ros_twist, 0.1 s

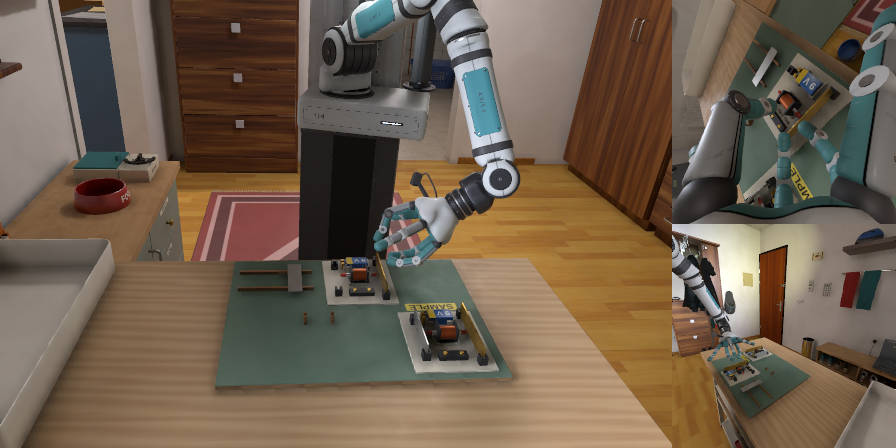R 529 182 90, 16 -77 -61, 15 63 -76, 38, tips 0 -27 146, 113 -37 129, 16 22 147, -16 21 147, -111 -36 131. Base. Camera 1459 221 618, -88 -14 -46, -18 98 4

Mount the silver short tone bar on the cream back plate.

twist: {linear: {x: 0.013, y: -0.063, z: 0.038}, angular: {x: 0.52, y: -0.79, z: -1.07}}
gripper: {position: 0.038}
thumb: {thumb_x: 0.000, thumb_y: 0.000, thumb_z: 0.000}
index: {index_x: 0.000, index_y: 0.000, index_z: 0.000}
middle: {middle_x: 0.000, middle_y: 0.000, middle_z: 0.000}
ring: {ring_x: 0.000, ring_y: 0.000, ring_z: 0.000}
little: {little_x: 0.000, little_y: 0.000, little_z: 0.000}
cmd_vel: {linear: {x: 0.000, y: 0.000}, angular: {z: 0.00}}
